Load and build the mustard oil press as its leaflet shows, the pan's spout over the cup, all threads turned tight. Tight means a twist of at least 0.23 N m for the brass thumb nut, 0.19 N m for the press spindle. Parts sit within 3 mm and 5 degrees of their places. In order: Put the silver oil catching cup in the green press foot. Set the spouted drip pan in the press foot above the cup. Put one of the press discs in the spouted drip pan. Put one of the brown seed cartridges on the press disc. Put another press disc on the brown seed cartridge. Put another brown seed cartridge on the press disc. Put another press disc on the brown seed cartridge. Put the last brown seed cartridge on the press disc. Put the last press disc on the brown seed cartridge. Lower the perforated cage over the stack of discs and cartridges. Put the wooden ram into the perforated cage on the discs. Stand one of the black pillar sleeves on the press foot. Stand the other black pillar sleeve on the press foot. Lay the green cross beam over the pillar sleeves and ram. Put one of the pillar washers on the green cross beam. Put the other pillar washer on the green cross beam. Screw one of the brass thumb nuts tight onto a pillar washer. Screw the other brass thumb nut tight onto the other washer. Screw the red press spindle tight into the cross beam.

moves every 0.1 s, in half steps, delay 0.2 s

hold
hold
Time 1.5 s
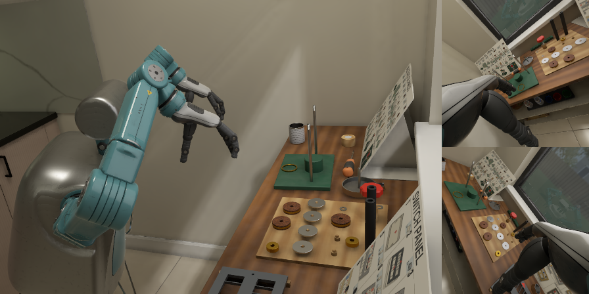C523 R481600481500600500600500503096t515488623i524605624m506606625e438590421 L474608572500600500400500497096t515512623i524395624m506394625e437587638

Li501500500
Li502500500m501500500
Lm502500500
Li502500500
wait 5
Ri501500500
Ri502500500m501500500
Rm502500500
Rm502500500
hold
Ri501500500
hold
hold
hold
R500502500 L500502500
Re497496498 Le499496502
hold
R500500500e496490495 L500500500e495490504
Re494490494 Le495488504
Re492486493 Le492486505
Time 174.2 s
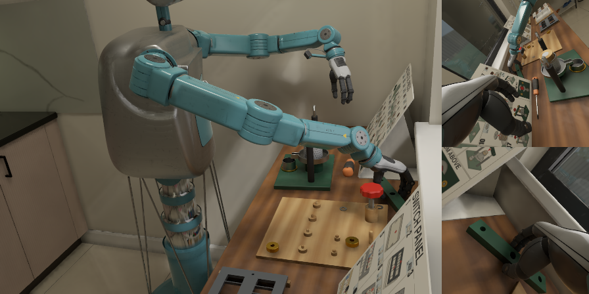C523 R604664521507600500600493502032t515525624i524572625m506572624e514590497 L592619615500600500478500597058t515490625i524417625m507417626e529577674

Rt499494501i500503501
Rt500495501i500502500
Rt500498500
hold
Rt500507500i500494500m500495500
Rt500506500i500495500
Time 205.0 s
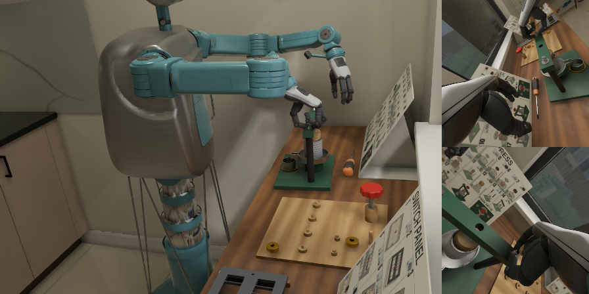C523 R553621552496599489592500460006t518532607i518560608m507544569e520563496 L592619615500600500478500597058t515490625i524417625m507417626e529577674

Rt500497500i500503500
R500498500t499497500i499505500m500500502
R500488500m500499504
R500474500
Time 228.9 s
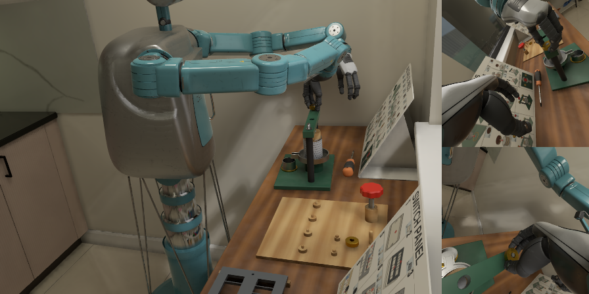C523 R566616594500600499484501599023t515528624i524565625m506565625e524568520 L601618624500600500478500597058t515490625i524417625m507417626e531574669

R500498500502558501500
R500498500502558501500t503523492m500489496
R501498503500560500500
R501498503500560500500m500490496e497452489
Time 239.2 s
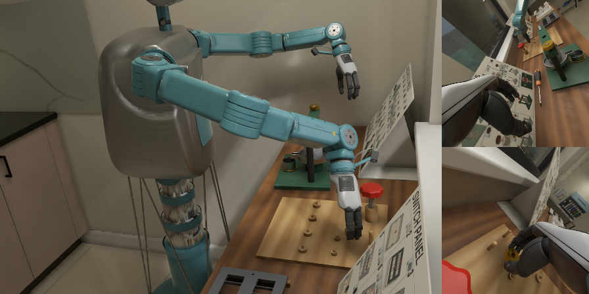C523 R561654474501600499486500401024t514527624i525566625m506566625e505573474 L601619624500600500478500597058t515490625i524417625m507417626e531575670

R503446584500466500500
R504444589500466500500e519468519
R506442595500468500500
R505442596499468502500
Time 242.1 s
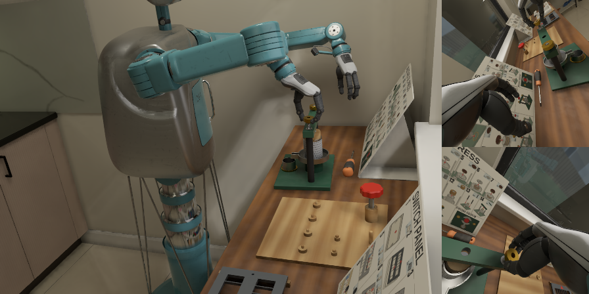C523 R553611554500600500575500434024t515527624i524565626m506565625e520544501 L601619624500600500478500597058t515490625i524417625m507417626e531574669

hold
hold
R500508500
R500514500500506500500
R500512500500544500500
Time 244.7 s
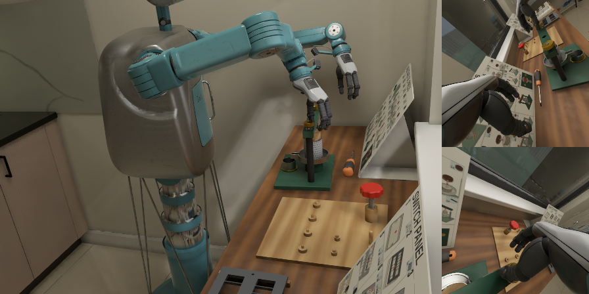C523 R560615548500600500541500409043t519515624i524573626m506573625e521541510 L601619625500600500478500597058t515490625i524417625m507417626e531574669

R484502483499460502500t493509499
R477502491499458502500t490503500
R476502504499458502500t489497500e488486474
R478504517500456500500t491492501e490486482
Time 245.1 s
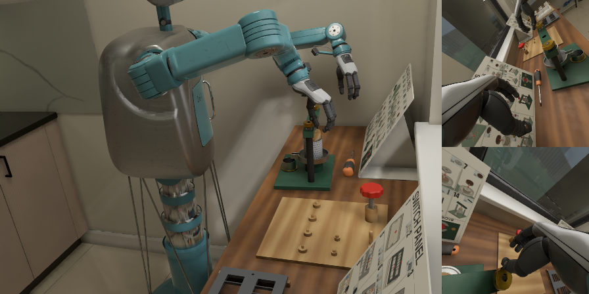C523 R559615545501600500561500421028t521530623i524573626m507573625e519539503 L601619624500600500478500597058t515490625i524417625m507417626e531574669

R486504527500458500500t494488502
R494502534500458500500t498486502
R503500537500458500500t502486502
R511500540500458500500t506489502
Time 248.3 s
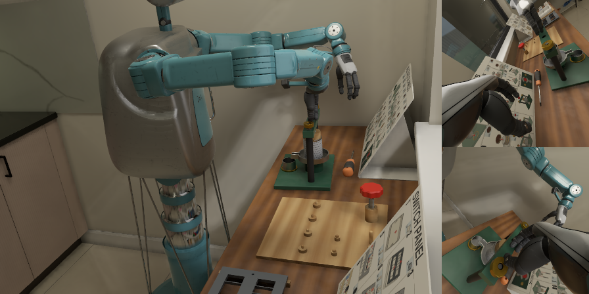C523 R557615560500600501512499599018t519540619i524573626m507573625e512554482 L601619625500600500478500597058t515490625i524417625m507417626e531575670

R475506483499474502500t493476504
Rt501474505
Rt508477504
R494502499t511487502
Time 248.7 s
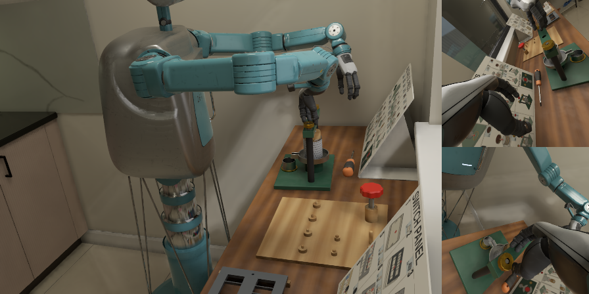C523 R554615557500600500493500600032t500526622i524573626m507573625e512555481 L601619625500600500478500597058t515490625i524417625m507417626e531574669

Rt510498501
R496500500500492500500t507508500
R487500499500476500500t504510500
R477500503500464500500t502510500
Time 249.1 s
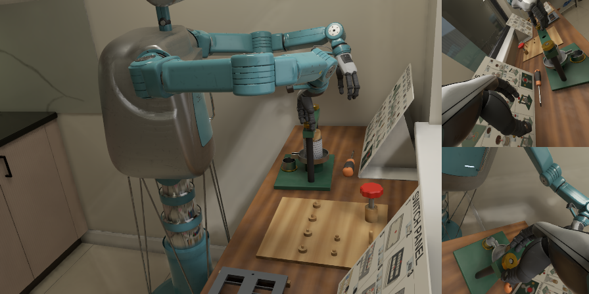C523 R552616557500600500491500600046t513512625i524573626m507573625e512556481 L601619624500600500478500597058t515490625i524417625m507417626e531574669

R470500510500460500500t503510500
R471500517500460500500t503511499
R479500523500458500500t502513499
R490500524500460500500t500514498e523504542
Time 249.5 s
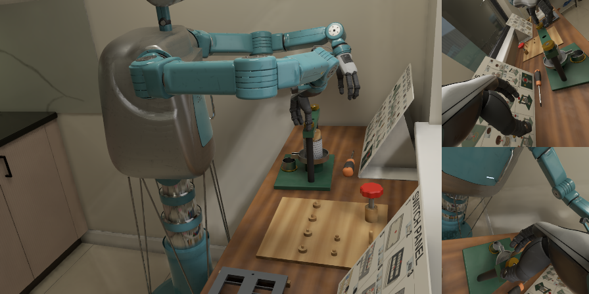C523 R548616557500600500469500595045t515513625i524573626m507573625e513558482 L601618624500600500478500597058t515490625i524417625m507417626e531574669

R503500525502462501500t496513498e525502548
R515500521500472500500
R523500516500486500500t491503499
R527502505t491497500
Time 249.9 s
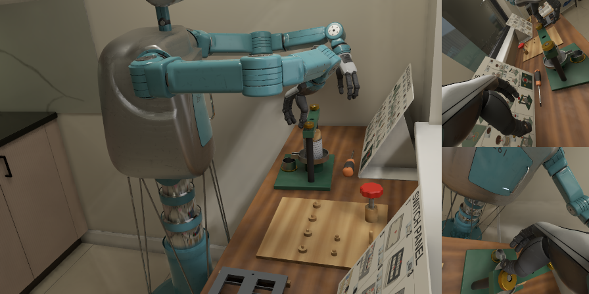C523 R547616562499600500443500582028t521530623i524573626m507573625e518559492 L600619624500600500478500597058t515490625i524417625m507417626e531575670

R526504495t493493501
R524504487t495490502
R517504480t497488502
R507502474t500487502
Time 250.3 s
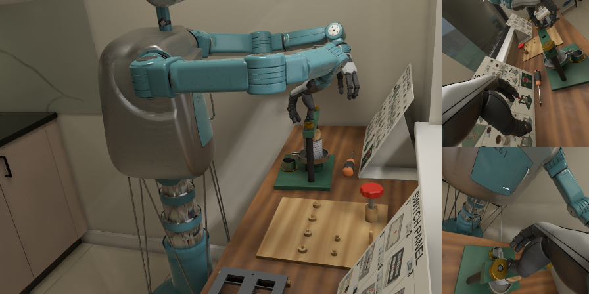C523 R552616562500600500442500581027t512531622i524573626m507573625e519560495 L600618625500600500478500597058t515490625i524417625m507417626e531575670

R499502471t502488502
R488502474500500500500t506490502
R479502478t508494501
R473502486t510498501
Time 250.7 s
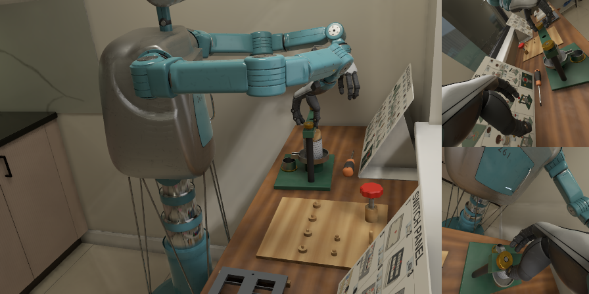C523 R552616558500600500442500581041t507517624i524573626m507573625e518560492 L601619625500600500478500597058t515490625i524417625m507417626e531575670

R472500497t510503500
R474500508t508507500
R480500518t505509500e500492500
R488500523t502511499
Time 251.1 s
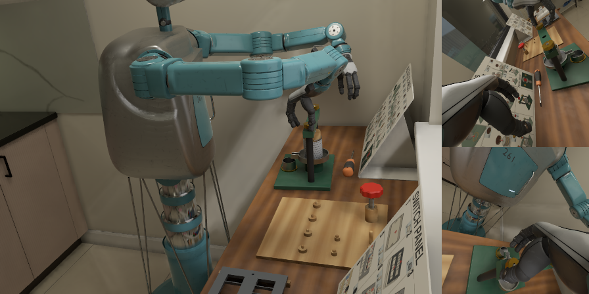C523 R547617556500600500442500581047t517511625i524573626m507573625e516560488 L601619624500600500478500597058t515490625i524417625m507417626e531575670

R498500527t500512499
R507500527t496512499
R517500527t494510499
R527500521t490507499
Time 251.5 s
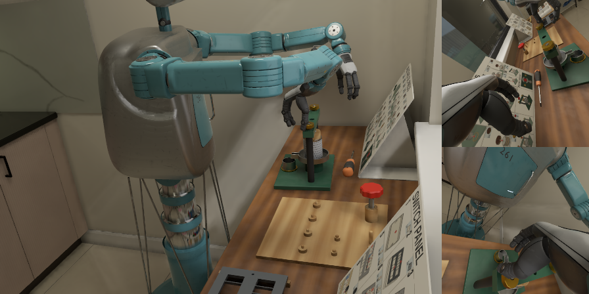C523 R545617560499600500442500581038t526520624i524573626m507573625e517560490 L600618624500600500478500597058t515490625i524417625m507417626e531575669

R532502510t490500500
R529504506t488495501
R517504515t490491501
R516502512t492489501
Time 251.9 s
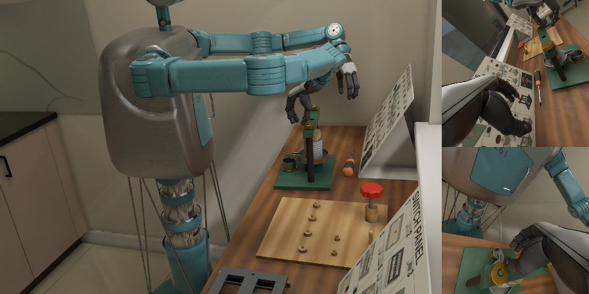C523 R550616564499600500442500581026t517532623i524573626m507573625e519560495 L600619625500600500478500597058t515490625i524417625m507417626e531575670

R525500497t499492501
R530500474t503496501
R520502459t505498501e496496488
R503500453
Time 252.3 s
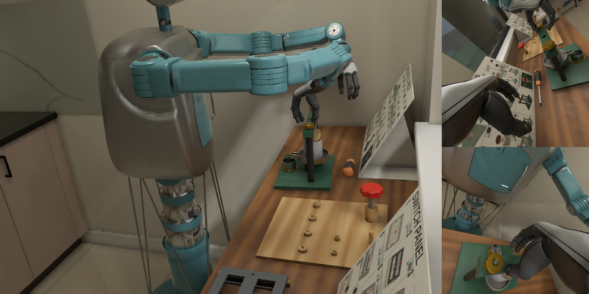C523 R555617563499600500442499581037t512521624i524573626m507573625e521561498 L601619625500600500478500597058t515490625i524417625m507417626e531575670

R485498456t502500500
R479498469
R489498484
hold
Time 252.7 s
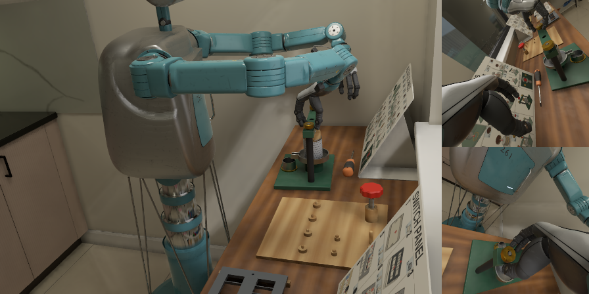C523 R553616554500600500442500581037t515520624i524573626m507573625e518561491 L601618624500600500478500597058t515490625i524417625m507417626e531575669

hold
hold
Rt500503500i500496500m500497500
R500498500t500509500i500494500m500495500
Rt500505500i500494500m500495500
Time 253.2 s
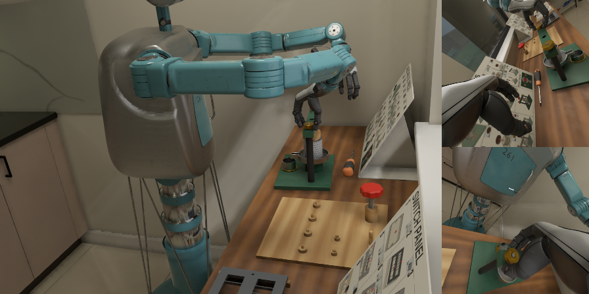C523 R553616554500600500442500581037t515521624i524572626m507572625e517560491 L601619624500600500478500597058t515490625i524417625m507417626e531575669

Rt500505500i500493500m500495500
Rt500499500m500495500
Rt501511497i499494498m499496498
Rt502526491i498488495m499490495
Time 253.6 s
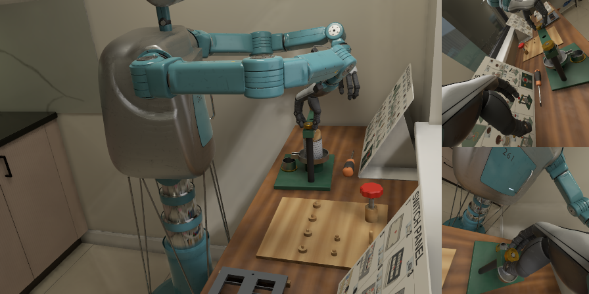C523 R553616554500600500442500581027t515524625i524565626m507566626e517560491 L601618624500600500478500597058t515490625i524417625m507417626e531574669

Rt504539483i497483493m499484492
Rt504539483i497482493
R499498502500506500500i497481493m499484493
R499498502500538500500
R499498502500574500500t506536484e466484437
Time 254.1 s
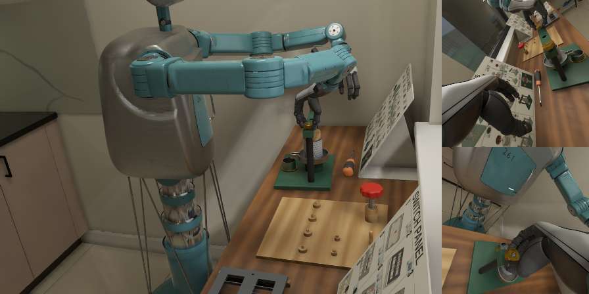C523 R553616553500600500442500581022t514528624i524565625m506565624e517560490 L601619624500600500478500597058t515490625i524417625m507417626e531574669

R499498502500594500500t506533486i497483494m500486494
R501498503500598500500t505526491i498487496m500490496e457460439
R501498503501590498500
R501498503503584499500t504524492i498488496m500491496e472432476
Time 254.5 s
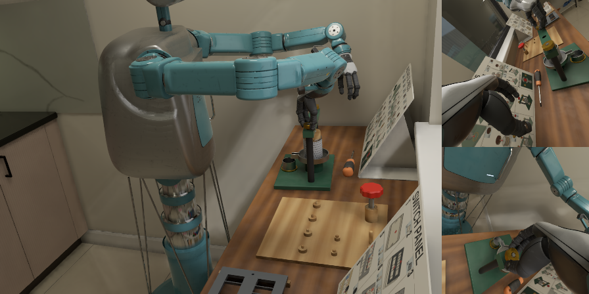C523 R553616553500600499490501600022t514528624i524565625m506565624e510556478 L601618624500600500478500597058t515490625i524417625m507417626e531574669

R501498503502576501500t504521493i498489497m500492497
R502498501500568500500t505524492m500491497
R503498502500562500500t506526491i498488496m500489496e497448517
R504498500502560501500t507529490i497487496m499487495
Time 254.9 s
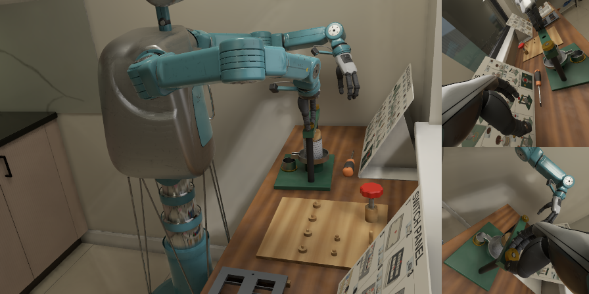C523 R553616554500600500546501589023t513527624i524564625m506566625e506541476 L600618624500600500478500597058t515490625i524417625m507417626e531574669

R504500500502560501500t508529489m499486494
R505500499500560500500
R505498499498560499500t509528490i498489496
R507498497499562497500
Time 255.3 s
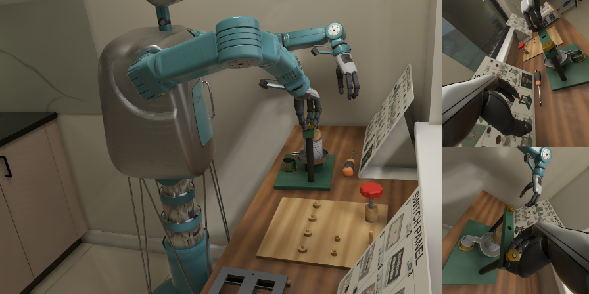C523 R552616554499600500578500563021t512528624i524562625m507566625e506539478 L600618625500600500478500597058t515490625i524417625m507417626e531574669

R505498496499562497500t509527491m499486495e519504523
R506498494500562500500
R506498494499562502500t511526491i497491497
R506498494498564499500e526496546
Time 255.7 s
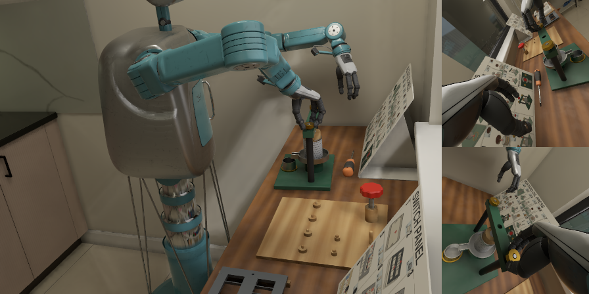C523 R553616555500600501596499527021t511529624i524561625m507567625e510540483 L600619625500600500478500597058t515490625i524417625m507417626e531574669

R505500491498564499500t513525491i498492497m498485494e525496551
R503500490497564501500t513524492i498493498e524498550
R503498490499552502500t514524492
R502500489497530501500t515524492
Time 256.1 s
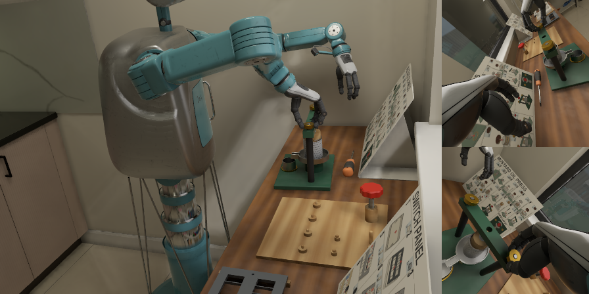C523 R553616555501600501600499491021t510528624i524561624m508568626e514540490 L601619625500600500478500597058t515490625i524417625m507417626e531575670

hold
hold
Ri497491497m499482493
R500500488499508502500t502519494
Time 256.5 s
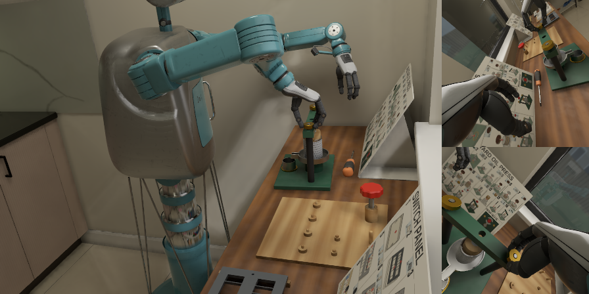C523 R553616555501600501596499470021t514529624i525561625m506569626e517540495 L601619625500600500478500597058t515490625i524417625m507417626e531575670

R500500488499528502500t501518494i498493497
R500500488499548502500t500518494i498494498m500484494
R498500487497560501500t501518494i498495498
R498500485496564502500i499497499m500485494e515506544
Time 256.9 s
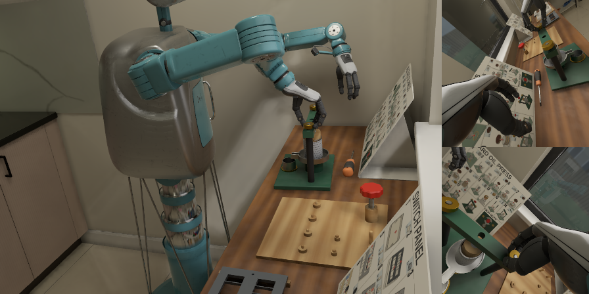C523 R554616555501600501592500460017t519531624i524558624m505568626e518541499 L601619625500600500478500597058t515490625i524417625m507417626e531575670

R493500484498564503500t495512496i499498499m500488496e512504545
R489498484498560503500t495509497m500489497e510510537
R489500487498540503500t495508498i499499500m500491497
R488502488t495507498i499500500
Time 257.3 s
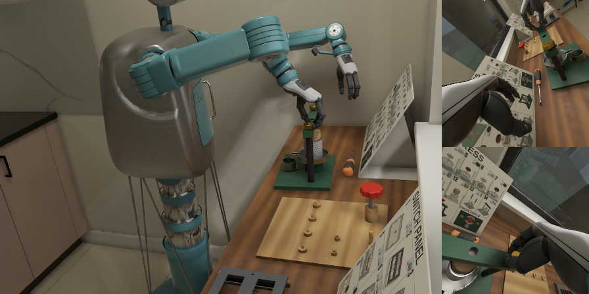C523 R555616555502600501568500426012t522535623i523556624m507567626e521543508 L601619625500600500478500597058t515490625i524417625m507417626e531574669

Rt495505498i500501500m499492497
Rt496504499i500502501m499494498
Rt495502499i501502500m499495498
Rt497502499i500501500m499497499
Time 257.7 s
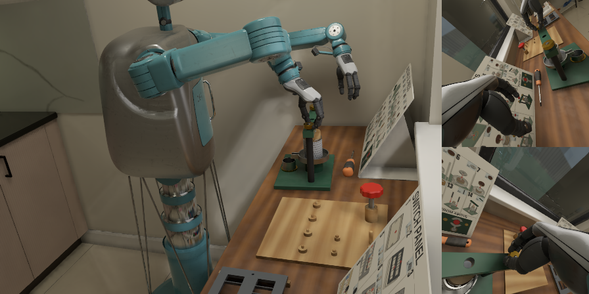C523 R555616555502600501559500419015t521532624i523558624m507567626e521544509 L601619625500600500478500597058t515490625i524417625m507417626e531574669

Rt499501500i500499499m501500500
Rt499501500i499499500m500501500
Rt499500500i499500500m500502500
Rt498499500i499501500m500502500
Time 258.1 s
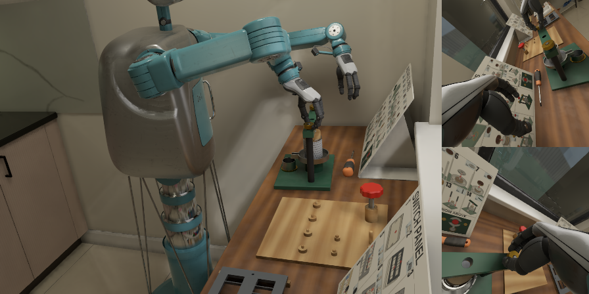C523 R554616554502600501558500419018t522531624i524560624m508568626e521544509 L601619625500600500478500597058t515490625i524417625m507417626e531574669

Rt498498500i499502500m500503500
R492504493498476503500t496491500i500511500m500506499
R494504494499432502500t493490500i500513500m499504499
R496502495499398502500t492490499i500513500m499502499e474482423
R497500498499386502500i500505501m499499500
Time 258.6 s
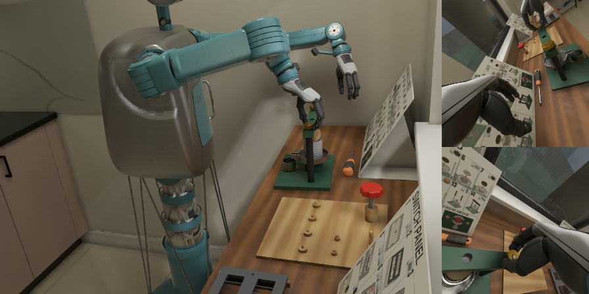C523 R554616554501600500574499432034t519523624i523569625m507574626e520543504 L601619625500600500478500597058t515490625i524417625m507417626e531574669

R497500501499384502500t498499500i500500501e458492404
R497502501499384502500t501502501
R498500499500408500500e460498431
R501498498503452499500
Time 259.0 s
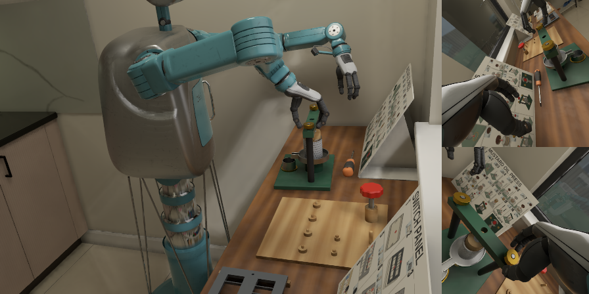C523 R553616554500600500600500497041t514518624i523574626m507573626e514540490 L601619624500600500478500597058t515490625i524417625m507417626e531574669

R500500500502486501500
hold
hold
hold
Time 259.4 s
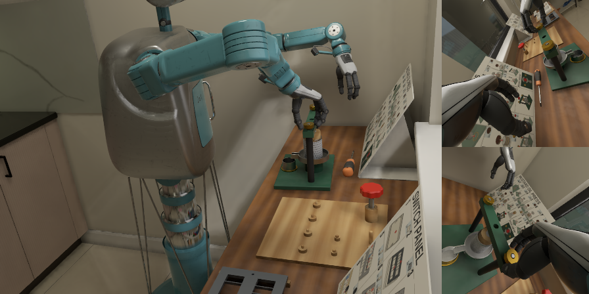C523 R553616554500600500596500528038t515521625i523573626m506573626e509540481 L601618625500600500478500597058t515490625i524417625m507417626e531575670

R499500497t500505500i500494500m500494500
R500500496
Rt500506500i500494500m500494500
Rt500505500i500494500m500494500
Rt500506499i500496499m500497499
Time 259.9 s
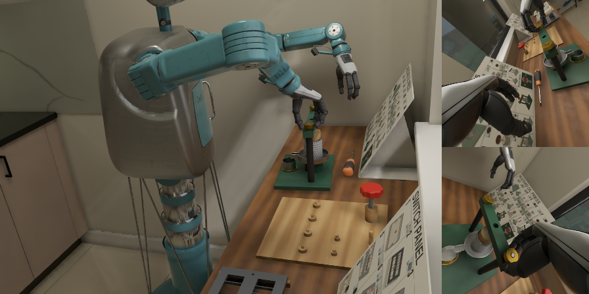C523 R553616553500600500596500528028t515525625i524568626m506567626e509540481 L601618624500600500478500597058t515490625i524417625m507417626e531575670

Rt501516496i499492498m500493497
Rt502525492i498489496m499490495
Rt502527490i498488496m499489495
R500500500t502528490i498485496m499487495
R500500500500504500500t502528490i498485496m500486495
R501500498500522500500t502530489i498484495m500485494
R500500500500544500500t502529489m500486494
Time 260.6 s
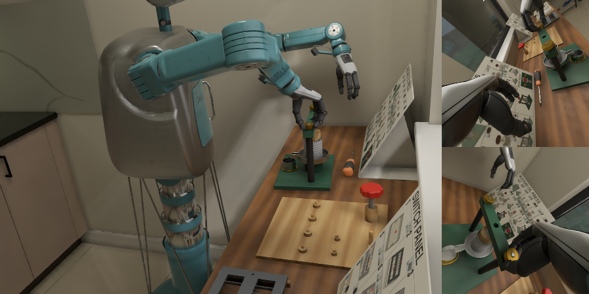C523 R553616553500600500596500528023t516528624i524566625m506565625e509540481 L601619624500600500478500597058t515490625i524417625m507417626e531575670

R500500500500556500500t503528490i498486495
R499500497500560500500e525494548
R499500497499560502500t508527490
R499500497497560501500t511525492i497488496m499487495
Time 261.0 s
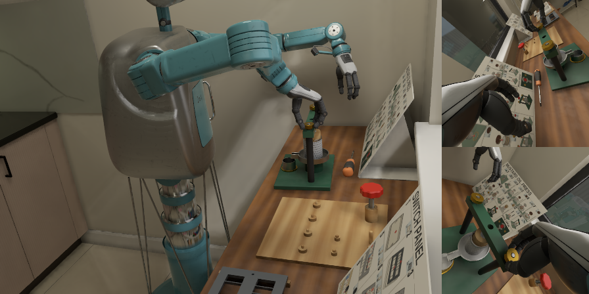C523 R553616554500600501600500503022t511528624i525564625m507566625e512541486 L601619625500600500478500597058t515490625i524417625m507417626e531575670

R500498500500558500500t511521494i497490497m499491497
R499498502500554500500t512521494i497489497
R499498502500536500500t514520494
Rt516518495i498490497m499492497
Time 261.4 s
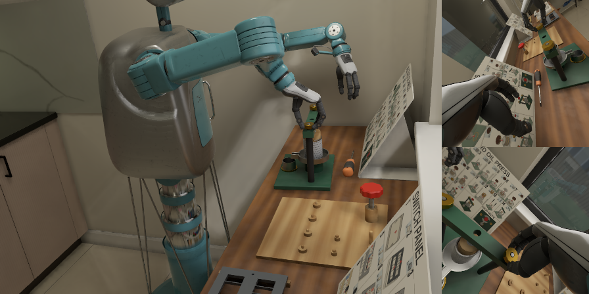C523 R553616553500600500592500462020t508529623i525564625m507563625e517541495 L601619624500600500478500597058t515490625i524417625m507417626e531575669

Rt517516495i497491497m499493497
Rt516514496
Rt515513497i497492498m500496499
Rt515514496i497490497
